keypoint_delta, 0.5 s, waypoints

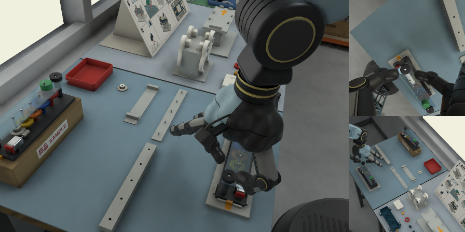R 133 420 339, 0 100 0, -60 0 80, 33, tips 0 -29 158, 30 125 157, 0 27 160, -30 125 156. Camera 502, 5 66 75, 100 -8 0

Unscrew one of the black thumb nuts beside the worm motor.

R502515497482501507514501494t500506500i500500500m500494500r500500500
